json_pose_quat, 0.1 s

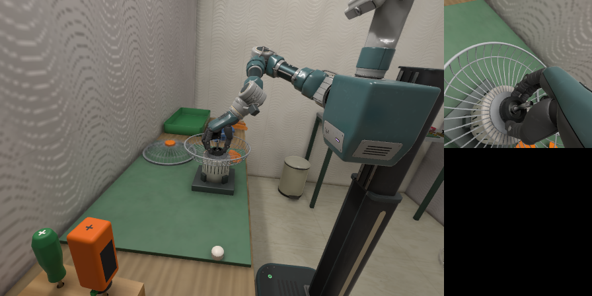R 451 -52 149, 0 1 -100, 98 19 0, 34, tips 14 23 124, 24 71 125, 6 72 125, -10 40 63, -21 39 57. Base. Camera 420 621 464, 2 -91 -42, -99 -6 8
{"arm": {"position": [0.451, -0.052, 0.149], "rotation": [0.003, -0.636, -0.772, -0.003], "gripper": 0.034, "thumb": [0.014, 0.023, 0.124], "index": [0.024, 0.071, 0.125], "middle": [0.006, 0.072, 0.125], "ring": [-0.010, 0.040, 0.063], "little": [-0.021, 0.039, 0.057]}, "base": [0.000, 0.000, 0.000]}

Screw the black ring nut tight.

{"arm": {"position": [0.452, -0.052, 0.149], "rotation": [0.003, -0.816, -0.578, -0.003], "gripper": 0.019, "thumb": [0.018, 0.047, 0.117], "index": [0.022, 0.058, 0.122], "middle": [0.006, 0.059, 0.121], "ring": [-0.010, 0.040, 0.060], "little": [-0.020, 0.040, 0.055]}}
